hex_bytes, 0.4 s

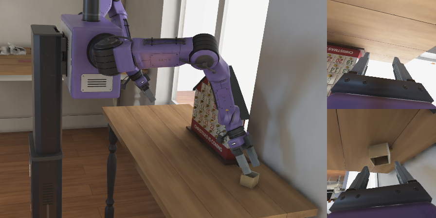R 384 654 1314, 47 82 -33, 57 0 82, 72. L -13 590 1857, 54 82 20, -35 0 94, 66. Base. Camera 1505, 3 33 94, 100 -9 0

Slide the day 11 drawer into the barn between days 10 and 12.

8B08079027F48188093B28008008008008008004B8800800800
